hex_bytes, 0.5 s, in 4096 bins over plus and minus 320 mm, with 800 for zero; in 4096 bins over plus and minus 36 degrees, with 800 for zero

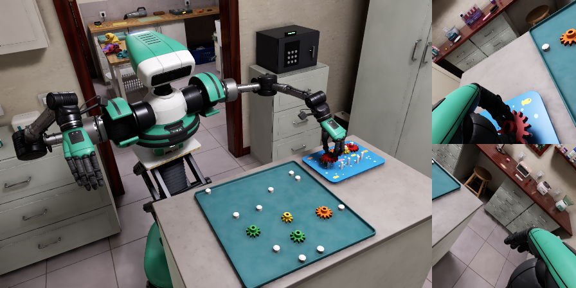R -393 517 723, -1 100 0, 50 0 -87, 96, tips 15 -12 123, 21 106 124, 4 106 125, -13 107 122, -28 104 102. L 406 711 1032, 1 100 0, -62 1 79, 13, tips 15 -30 125, 25 -59 126, 6 -58 125, -10 -43 56, -22 -42 51. Base. Camera 1665, -4 52 85, 100 7 0

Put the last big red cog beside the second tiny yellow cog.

80080080080080080000080080080080080080080080080080080080080080080080380484A82982C789FFF800800800800800800800800800800800800800800800800800800
